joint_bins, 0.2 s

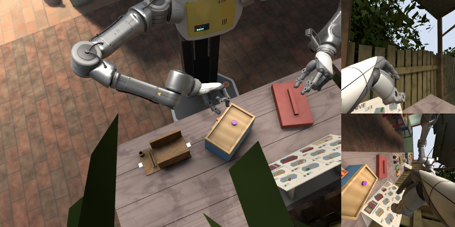R joints 93 73 -103 123 -58 10 89, 520 -67 348, 64 30 -71, -41 91 1, 17, tips 15 27 134, 16 74 135, 7 46 80, -11 44 71. L joints 26 82 -31 133 13 -16 107, 574 203 461, 34 -75 -57, -83 5 -55, 25, tips 14 -22 134, 17 -78 136, 7 -47 80, -11 -43 72. Torso joints 811. Base. Camera 1016 -275 1405, -45 0 -90, 22 97 -11

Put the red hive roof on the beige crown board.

147 135 118 131 126 129 143 42 128 128 128 128 128 128 128 128 128 128 128 128 111 131 130 121 113 151 107 58 128 128 127 128 134 127 128 128 128 128 128 127 128 128 128 128
